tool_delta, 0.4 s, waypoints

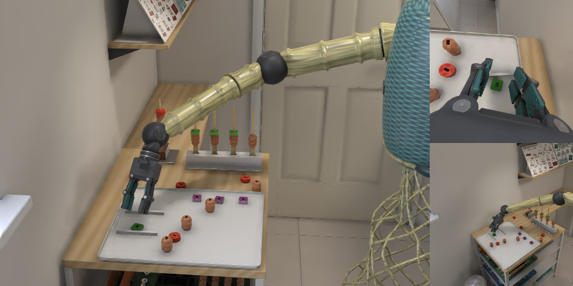R -249 956 1554, -25 79 -56, -92 -1 40, 46. Base. Camera 1049, 0 43 90, 100 0 0

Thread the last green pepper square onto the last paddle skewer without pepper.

R466504544501500500500 B499500500
